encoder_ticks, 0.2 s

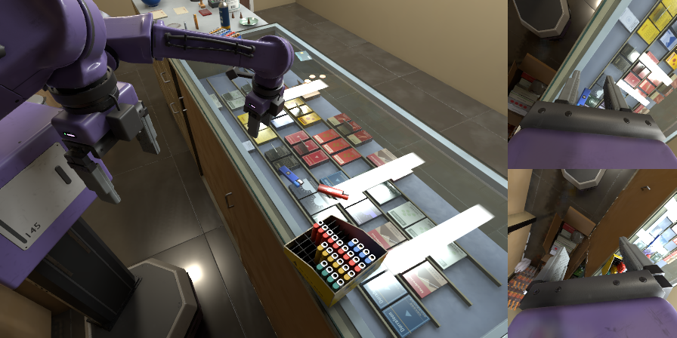R joints 139 8 83 67 83 138 -169, 423 14 301, 0 0 -100, 0 100 0, 94. L joints 147 -12 -29 81 46 -100 -12, 507 358 133, -20 10 -97, 31 95 3, 44. Torso joints 756. Camera 713 -196 610, -26 63 -74, 94 33 -5
3624,2137,2989,2811,2992,3615,127,94,3715,1910,1715,2966,2574,909,1909,44,756

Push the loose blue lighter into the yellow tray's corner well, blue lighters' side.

3624,2136,2989,2810,2992,3616,125,94,3564,1933,1765,2776,2566,830,1952,44,756
